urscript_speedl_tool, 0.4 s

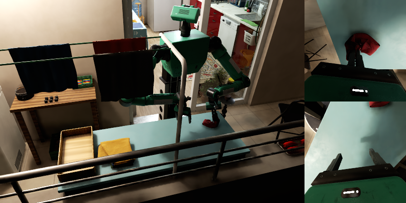R 241 1097 1314, 19 98 6, 85 -13 -52, 89. L 492 1127 1406, 20 98 -3, -97 20 13, 3. Base. Camera 2013, 0 58 82, 100 -1 0

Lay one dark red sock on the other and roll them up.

speedl(in_tool([0.000, 0.000, 0.000, 0.00, 0.00, 0.00]), a=5) # right
rq_move(49) # right
speedl(in_tool([0.001, 0.059, 0.016, 0.37, 0.05, 0.18]), a=5) # left
rq_move(255) # left
set_base([0.000, 0.000, 0.000])
